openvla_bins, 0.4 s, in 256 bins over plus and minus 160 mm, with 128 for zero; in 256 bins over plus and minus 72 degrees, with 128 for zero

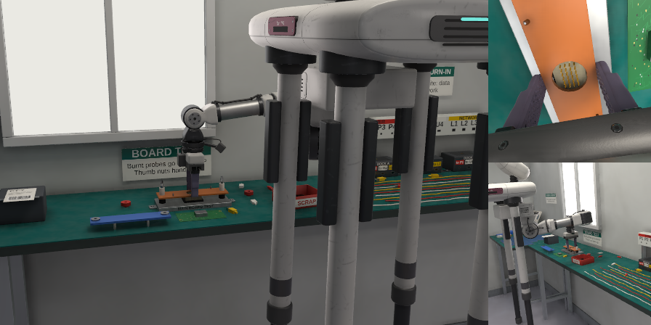R -157 83 1665, -3 97 23, 29 23 -93, 57. Base. Camera 520, 1 -97 -23

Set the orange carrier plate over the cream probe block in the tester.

128 127 128 128 128 128 165 128 128 128
